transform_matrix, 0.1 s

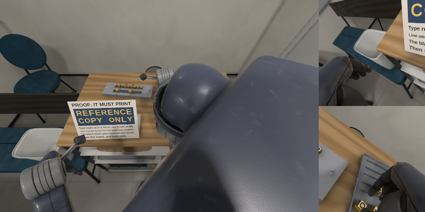R 298 -542 72, 1 0 -100, 39 -92 0, 13, tips 15 27 124, 15 66 125, 6 44 74, -10 40 66, -21 39 60. L 428 4 97, 0 0 -100, -100 0 0, 96, tips 15 12 123, 21 -106 124, 4 -106 125, -13 -107 122, -28 -104 102. Base. Head -62 54. Camera 66 -66 639, 27 -52 -81, -88 -47 0
right matrix: 0.921 0.389 0.013 0.298 0.389 -0.921 0.000 -0.542 0.012 0.005 -1.000 0.072; gripper: 0.013; thumb: 0.015 0.027 0.124; index: 0.015 0.066 0.125; middle: 0.006 0.044 0.074; ring: -0.010 0.040 0.066; little: -0.021 0.039 0.060
left matrix: 0.000 -1.000 -0.002 0.428 -1.000 0.000 0.002 0.004 -0.002 0.002 -1.000 0.097; gripper: 0.096; thumb: 0.015 0.012 0.123; index: 0.021 -0.106 0.124; middle: 0.004 -0.106 0.125; ring: -0.013 -0.107 0.122; little: -0.028 -0.104 0.102
base: 0.000 0.000 0.000
head: -1.083 0.943

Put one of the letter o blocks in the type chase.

right matrix: 0.975 0.223 0.000 0.281 0.223 -0.975 0.004 -0.548 0.001 -0.003 -1.000 0.065; index: 0.015 0.065 0.125; ring: -0.010 0.040 0.065
left matrix: 0.000 -1.000 -0.004 0.428 -1.000 0.000 0.001 0.003 -0.001 0.004 -1.000 0.097
head: -1.081 0.942
